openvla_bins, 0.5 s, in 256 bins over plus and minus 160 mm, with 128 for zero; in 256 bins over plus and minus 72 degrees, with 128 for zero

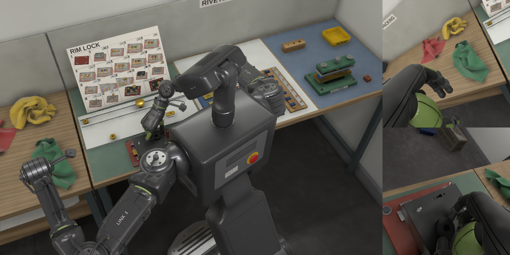R -151 41 1694, 1 64 77, -62 61 -50, 17, tips 18 25 107, 17 68 108, 7 45 63, -10 43 56, -22 42 51. L -457 170 1271, 3 64 77, 60 60 -53, 36, tips 15 -21 125, 24 -72 126, 6 -72 126, -10 -40 66, -22 -39 60. Base. Camera 2169, -2 -65 -76

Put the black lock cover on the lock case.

128 129 128 128 128 128 77 126 105 135 124 150 137 128 128 131 128 127 131 128 126 130 128 128 128 128 128 128 97 128 128 128 128 128 128 128 128 128 128 128 128 128 128 128 128 128 128
